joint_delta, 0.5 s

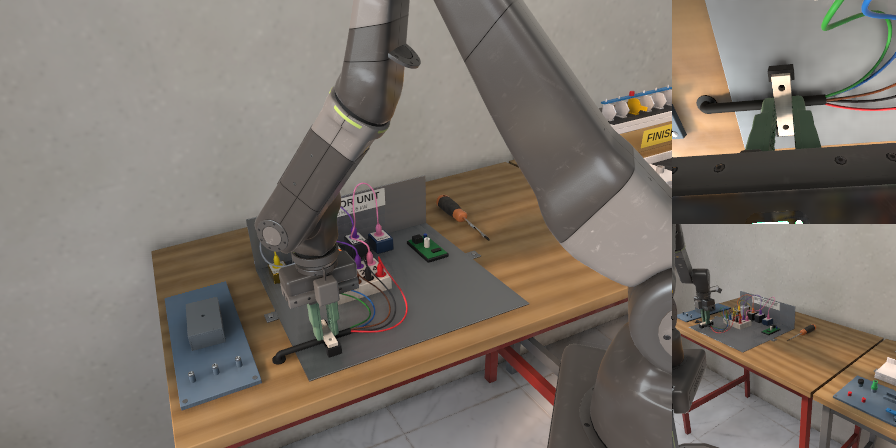R joints -1 46 96 0 37 43, 516 -58 811, 0 0 -100, -68 -74 0, 15. Torso joints 438. Base. Camera 168 496 1333, 43 -78 -46, -89 -44 -10

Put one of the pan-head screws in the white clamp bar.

R499494501499504502515
